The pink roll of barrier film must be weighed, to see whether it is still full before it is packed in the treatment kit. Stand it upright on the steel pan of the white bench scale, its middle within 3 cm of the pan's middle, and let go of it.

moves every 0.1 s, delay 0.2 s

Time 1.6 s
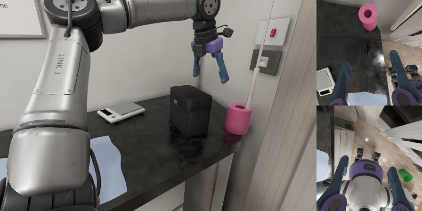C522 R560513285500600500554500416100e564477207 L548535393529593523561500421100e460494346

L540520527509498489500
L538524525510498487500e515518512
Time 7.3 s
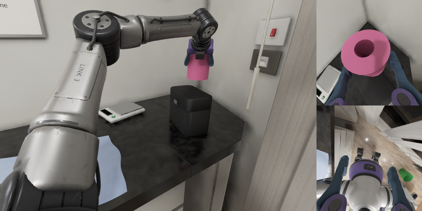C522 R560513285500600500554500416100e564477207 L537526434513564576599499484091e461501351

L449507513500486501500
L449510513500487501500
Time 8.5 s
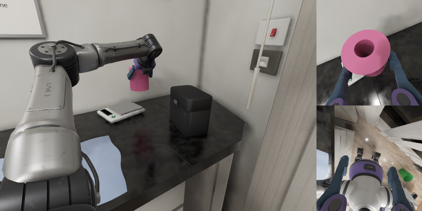C522 R560513285500600500554500416100e564477207 L471547450468565569591499542091e434519353

L472531506500492500500
L482527504500495500500
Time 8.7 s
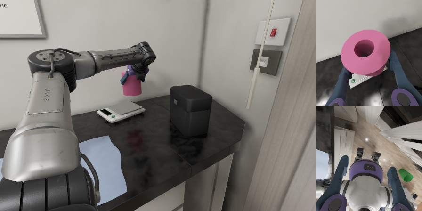C522 R560513285500600500554500416100e565477207 L463554452463565566587499550091e432524354

L490522501500497500500
L495516500
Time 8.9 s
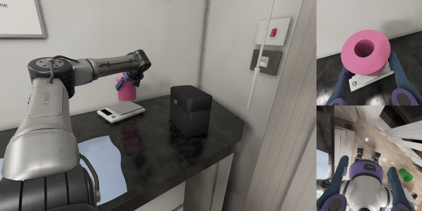C522 R560513285500600500554500416100e565477207 L457561454459565564584499555091e431528354

L498512500
L500506500
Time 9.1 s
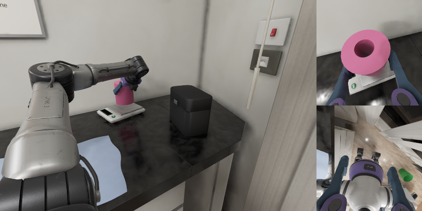C522 R560513285500600500554500416100e565477207 L455565454458565563583499556091e430529355

hold
hold
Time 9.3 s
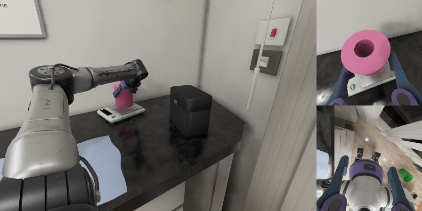C522 R560513285500600500554500416100e564477207 L455568454458565563583499556091e430530355

hold
hold
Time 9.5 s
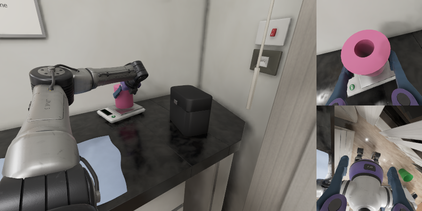C522 R560513285500600500554500416100e564477207 L455569454458565563583499556091e430530355

L500500500
L500502500
L500504500
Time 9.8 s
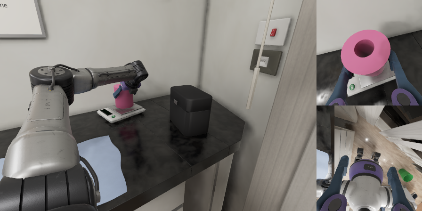C522 R560513285500600500554500416100e564477207 L455569454458565563583499556091e430530355

L500505500
L500505500
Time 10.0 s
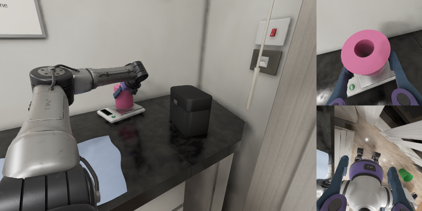C522 R560513285500600500554500416100e564477207 L455570454458565563583499556091e430531355

L500505499
L500504499
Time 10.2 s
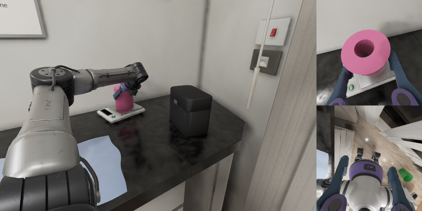C522 R560513285500600500554500416100e564477207 L455571454458565563583499556091e430531355

L500504500500499500500
hold
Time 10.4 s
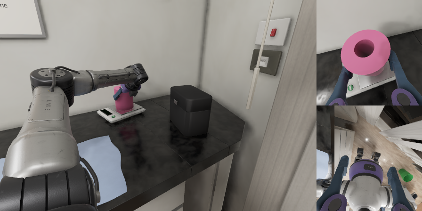C522 R560513285500600500554500416100e564477207 L455571454458565564583499556091e429532355

hold
L500501501500500500500
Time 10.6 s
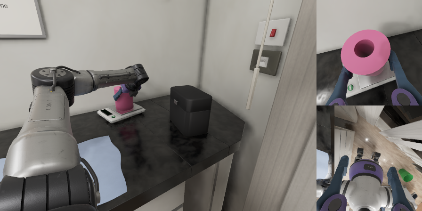C522 R560513285500600500554500416100e564477207 L455571454457564564583499556090e430531355

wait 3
L500500500
hold
hold
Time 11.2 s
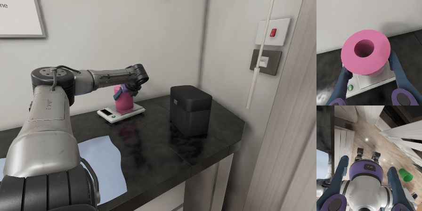C522 R560513285500600500554500416100e564477207 L455571454457564564583499556090e430531355

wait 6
L500500500500500500510
hold
hold
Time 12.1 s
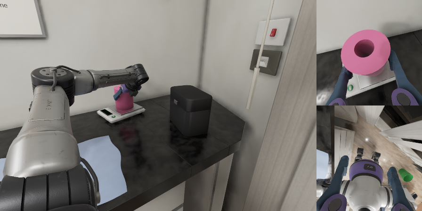C522 R560513285500600500554500416100e564477207 L455571454457564564583499556090e430531355

hold
L501500498
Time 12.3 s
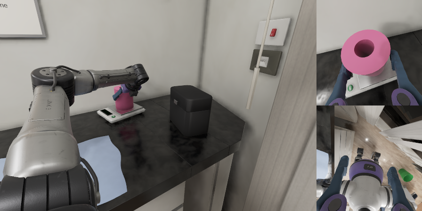C522 R560513285500600500554500416100e564477207 L455571454457564564583499556100e430531355

L505500492499500500500
L509495486
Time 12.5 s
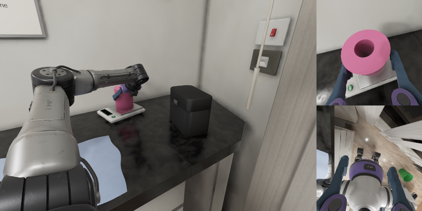C522 R560513285500600500554500416100e564477207 L455571454457564564583499556100e430531355

L511481482
L512467481
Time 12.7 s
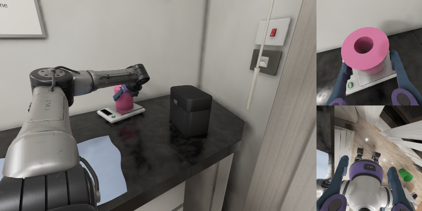C522 R560513285500600500554500416100e564477207 L456571452457565563583500556100e429531355

L511457482
L510453485
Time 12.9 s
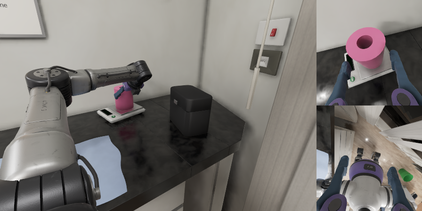C522 R560513285500600500554500416100e565477207 L460563446458565563583499556100e428530354

L507457490
L504466494
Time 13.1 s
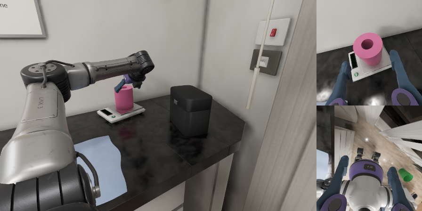C522 R560513285500600500554500416100e564477207 L462553443457565563583499556100e428525353

L502482497
hold
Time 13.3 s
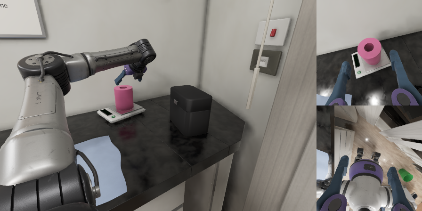C522 R560513285500600500554500416100e564477207 L463546442457565563583499556100e429523352

hold
hold
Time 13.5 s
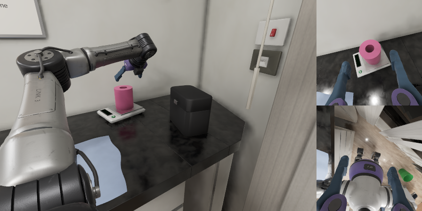C522 R560513285500600500554500416100e564477207 L464543441457565563583500556100e430520352

hold
hold
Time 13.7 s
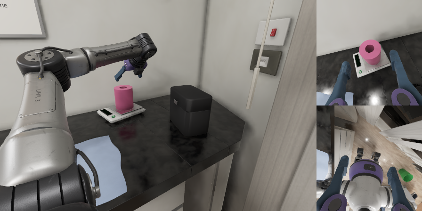C522 R560513285500600500554500416100e564477207 L463543441457565563583500556100e430520352

hold
hold
